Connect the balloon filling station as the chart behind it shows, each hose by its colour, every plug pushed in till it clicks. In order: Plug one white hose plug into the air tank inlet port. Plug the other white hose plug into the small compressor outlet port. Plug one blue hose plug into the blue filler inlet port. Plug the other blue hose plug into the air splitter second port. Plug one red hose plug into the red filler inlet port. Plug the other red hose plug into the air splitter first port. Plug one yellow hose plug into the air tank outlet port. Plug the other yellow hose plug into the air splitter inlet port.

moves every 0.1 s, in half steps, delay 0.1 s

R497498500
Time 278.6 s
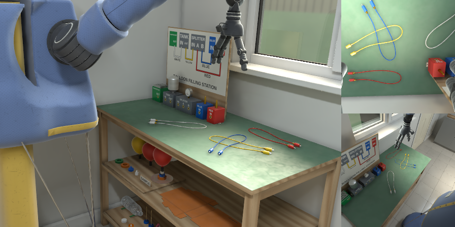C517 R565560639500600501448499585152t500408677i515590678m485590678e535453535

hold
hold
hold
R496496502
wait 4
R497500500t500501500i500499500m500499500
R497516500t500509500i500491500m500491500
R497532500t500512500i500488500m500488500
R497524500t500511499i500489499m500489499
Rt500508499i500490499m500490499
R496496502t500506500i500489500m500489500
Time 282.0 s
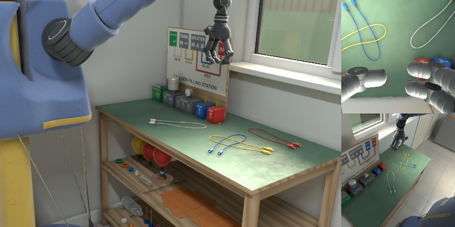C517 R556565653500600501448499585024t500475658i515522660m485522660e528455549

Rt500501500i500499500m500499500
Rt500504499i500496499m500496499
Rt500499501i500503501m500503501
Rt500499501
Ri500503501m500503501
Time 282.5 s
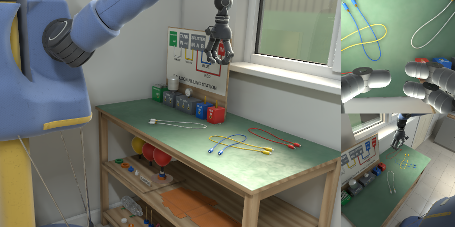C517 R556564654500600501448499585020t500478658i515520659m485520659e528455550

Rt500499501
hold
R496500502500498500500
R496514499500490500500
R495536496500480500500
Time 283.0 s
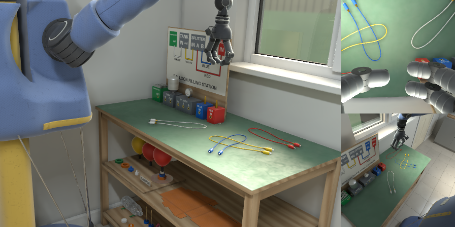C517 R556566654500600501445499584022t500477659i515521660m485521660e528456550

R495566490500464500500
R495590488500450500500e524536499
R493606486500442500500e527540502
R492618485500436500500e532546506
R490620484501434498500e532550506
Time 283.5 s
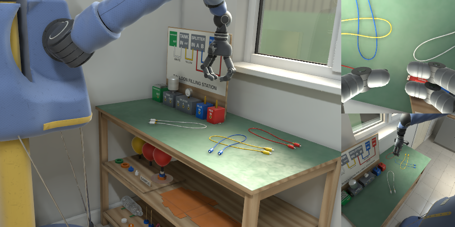C517 R555589651499600500416499555022t500477659i515521660m485521660e535465551

R490618484501434498500e535560506
R483610489501434498500e545588496
R473596501501434498500e553612490
R449574517501434498500e546604502
R428546536501434498500e528558529
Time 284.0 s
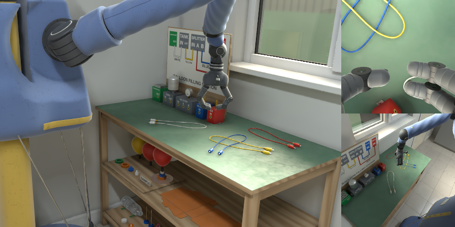C517 R549621649500600500401500488022t500477659i515521660m485521660e546487553

R406522554500434500500e513514561
R392506565500434500500e505492580
R392502565500434500500e501488582
R390502567502432501500e496490591
R393502564500436503500e493490594
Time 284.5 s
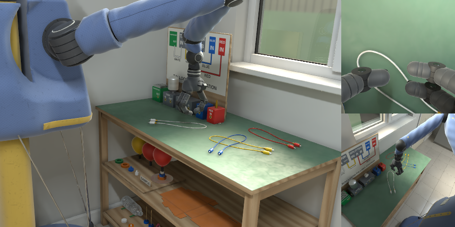C517 R524624664501600500423501436022t500477659i515521660m485521660e547486576

R391504563500436503500e488492603
R393508564497436503500e485496610
R401514560493438505500e481502615
R419522549489446507500e475506613
R435528536485456505500e476512605
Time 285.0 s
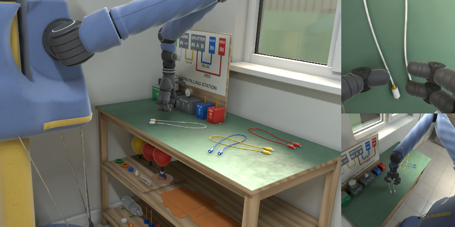C517 R497627681499600496473496404022t500477659i515521660m485521660e541484608

R455526522486470504500
R476516513490484502500
R489506504496492502500
hold
hold
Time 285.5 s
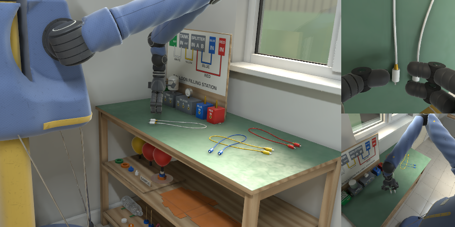C517 R489633684499599486494486401022t500477659i515521660m485521660e537486621

hold
R496510502
R496522502498498499500
R496532499
R494536500t500505500i500496500m500496500
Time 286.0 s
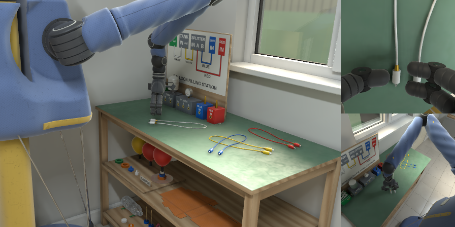C517 R488637685499599486494486401022t500477659i515521660m485521660e537489624

R496530499t500506500i500495500m500495500
R496520499501498498500
R496510499t500503500i500495500m500495500
Rt500503500i500495500m500495500
Rt500503500i500495500m500495500
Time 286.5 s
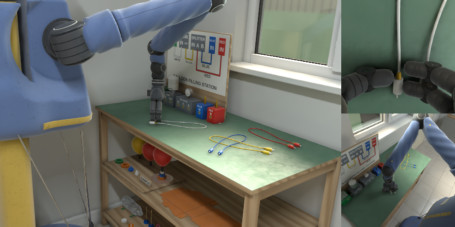C517 R488642684500599486495486401009t500483659i515515660m485515660e538493625

Rt500501500i500495500m500500501
Rt500498500i500495500m500501500
Ri500495500
Ri500495500
Ri500495500
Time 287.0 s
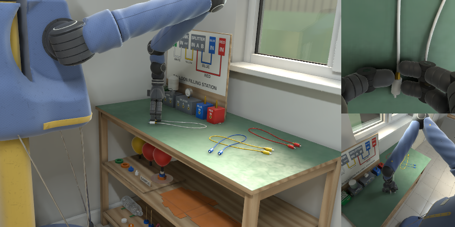C517 R488642684500599486495486401006t500483659i515508660m485515660e538493625

Ri500495500
Rt500504499i500499499m500498499
Rt500506498i500498498m500496498
Rt500507497m500494498
Rt500505498m500495499
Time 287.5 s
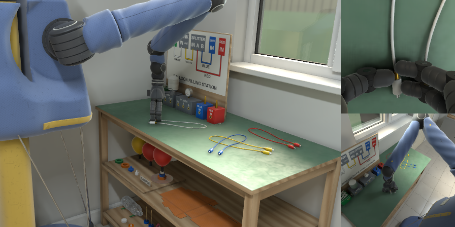C517 R488642684500599486495486401003t500485659i515505660m485515660e538493625

hold
Ri500497498m500495498
R499496502t500507496i500496497m500493497
R499492502t500508496i500495498
R496484505i500495498e497488497
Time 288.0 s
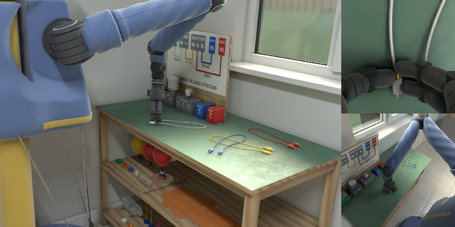C517 R488642685500599486495486401002t500485659i515505659m485514660e538493625

R495474512t500508495i500495497m500492496e493480499
R493464523500502500500t500509495i500494497e492482503
R490458536500508500500m500491496e489482509
R490458549502520501500t500510494i500494497e488484511
R489468556502536501500t500511494m500491496e495502512
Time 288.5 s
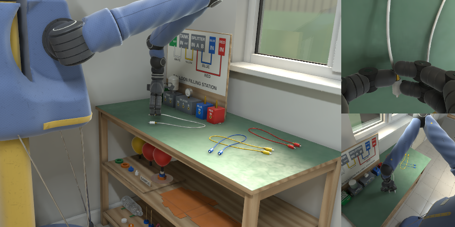C517 R487633692498599487488487402000t500485659i515503659m485513660e535487627

R489480559502552501500t500511493i500493496m500490495e505520510
R489490562504568501500t500512493e510536506
R488496563506578500500i500492496m500489495e516544503
R487500562507580498500t500513492i500492495e515546505
R485500561507580498500i500491495m500488495e511542509
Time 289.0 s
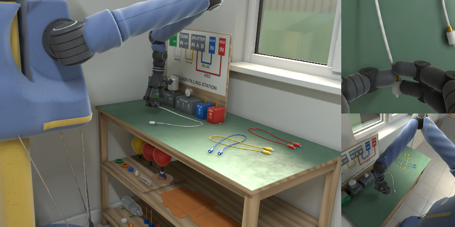C517 R484630709492599494432490428000t500486659i515503659m485513660e537495630

R484500562507582498500e507542514
R487498562505580497500t500514491i500491494m500488494e503536518
R487500562505580497500
R485498561504580495500t500516490i500490494m500487493
R484500562504582493500
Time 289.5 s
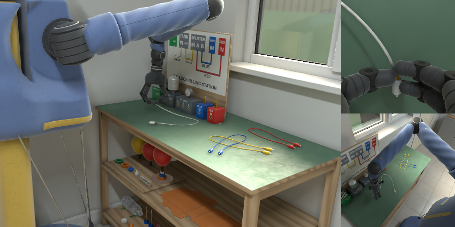C517 R481631726494600504400494495000t500486660i515503659m485513661e536505637

R484500565504580493500e477524551
R485500564502580494500t500517489i500488493m500485492e472520555
R485498564502580494500
R488500561501574493500e460508563
R496506557500564494500e452486562
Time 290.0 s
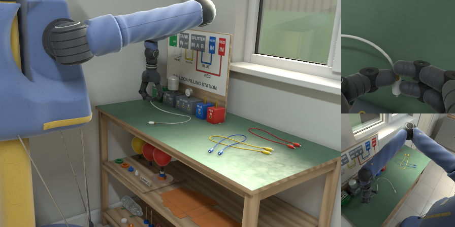C517 R478631744503600506424499565000t500486660i515503660m485513660e528510652

R507510551501548496500e461492548
R519512542501530496500
R530516533500514497500
R529514525
R520510517
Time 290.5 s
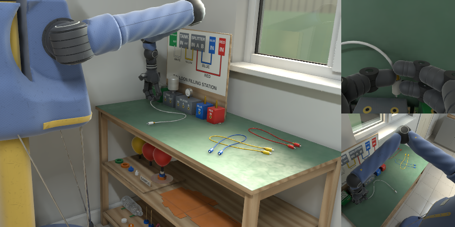C517 R484635755507600504443501582000t500486660i515503660m485513661e521511661

R511504509
hold
hold
hold
hold
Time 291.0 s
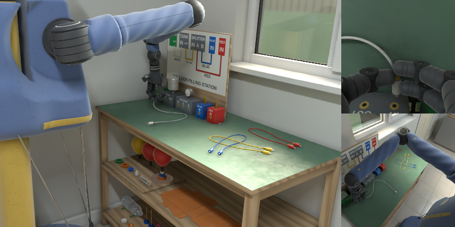C517 R485636756507600505443500582000t500486660i515502660m485513661e521511661

R506498502
R512498505499498502500
R513498506499496502500
R513496506499496502500
R513496506
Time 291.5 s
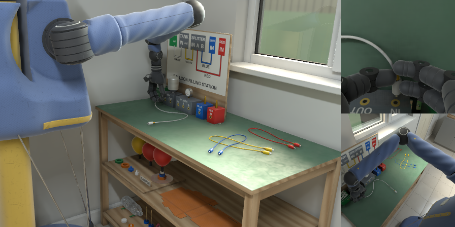C517 R488636757506600504441500581000t500486660i515502660m485513661e521512661

R510498506
R509498508
R509498511
R511498509
R512498510e496500505
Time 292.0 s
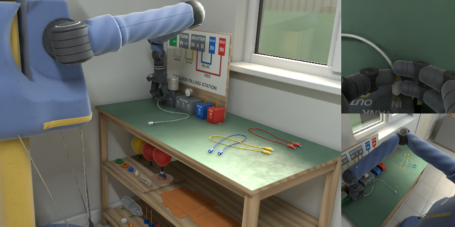C517 R491636759506600504441500580000t500486660i515502660m485513661e521512662

R514498512e495500506
R515496513e497502503
R511498509e499504502
Re500502500
hold
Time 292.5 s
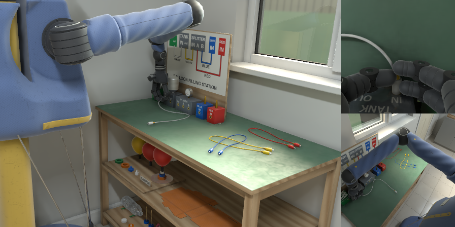C517 R492636760506600504441500580000t500486660i515502660m485512661e520512662

hold
R505498504
R500498500t500511492i500496495m500491494
R498498499t500500497i500509499m500501498
Rt500492499i500518500m500508499
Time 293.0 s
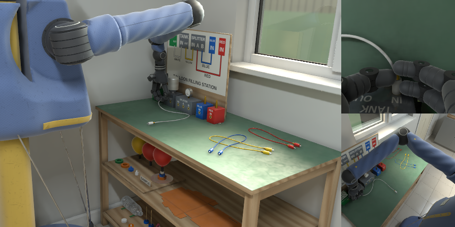C517 R492636760506600504441501581001t500486659i515505659m485513660e521512662

Rt500490501i500518501m500509500
R497496500t500490501m500509500
Rt500496500i500505501m500504501
Ri500501500m500501500
Rt500501500
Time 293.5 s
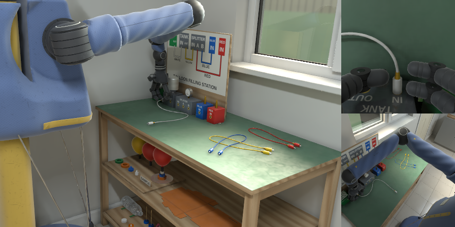C517 R492636760506600504441500581024t500476659i515522660m485523660e521511662

R496498499t500501500m500499500
hold
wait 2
R497494500
R496488499
R488478492499500502500
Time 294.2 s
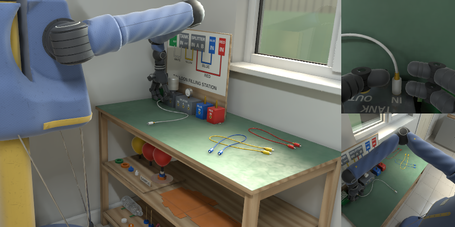C517 R492635759506600504441500581023t500477659i515522660m485522660e521511661

R480470486497498503500
R467468474496490505500
R455468464495480506500
R453474450495462506500e508474481
R462484436495444506500e512464471
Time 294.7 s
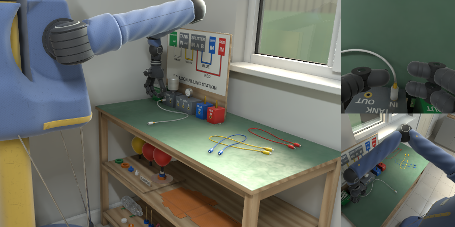C517 R482628751502600501428500570023t500477659i515522660m485522660e522505658

R478492421496430505500
R494496411499424502500
R508498404499422502500
R513498401497420500500e530464434
R514498404497420500500e527462434
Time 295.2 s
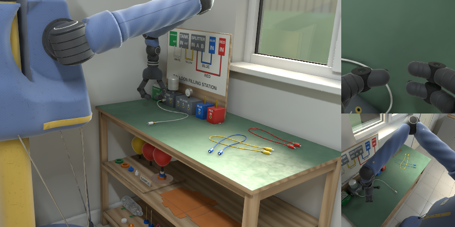C517 R482627724501600501400501498023t500477659i515522660m485522660e530495642

R514498404499420502500e527468431
R514498404499422502500e526470430
R515498402497422500500e523472430
R514498404497420500500e521474429
R514498404499420502500e520474425
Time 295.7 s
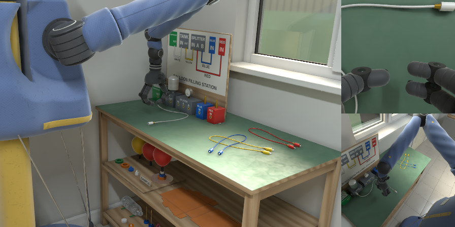C517 R485627700500600500423501436023t500477659i515522660m485522660e536485623

R514504407499422502500e520480427
R511510413498424499500e518490436
R507518424498432499500e517502449
R504522437497442500500e517508459
R502520457499456502500e511508472
